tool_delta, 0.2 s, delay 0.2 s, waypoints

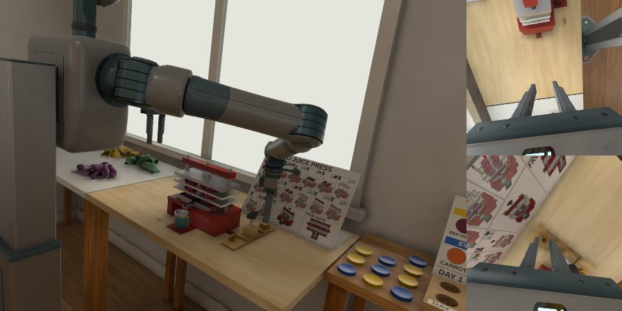R 183 487 1139, 0 100 0, -19 0 -98, 28. L -311 290 1381, 0 100 0, -63 0 -77, 44. Base. Camera 542, 3 22 97, 99 -11 0

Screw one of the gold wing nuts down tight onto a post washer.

R498499502500500499500 L500500500500500499500 B500499500
